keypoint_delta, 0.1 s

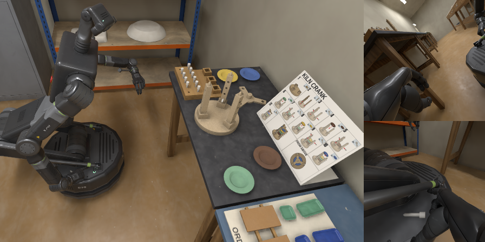R -501 1403 798, -32 85 42, 79 0 61, 96, tips 21 -29 115, 24 125 114, 6 43 74, -9 40 66, -21 40 59. L -187 1217 1399, 21 88 -43, -39 47 79, 21, tips 15 -29 125, 23 -65 125, 6 -65 125, -10 -40 66, -21 -39 59. Base. Camera 1669, 8 73 68, 99 -11 0

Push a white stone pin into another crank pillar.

R500504500t500500500i500501499m500500500l500500500 L500500500499502503502498496t500500500m500500500r500501500l500500500 B500500500
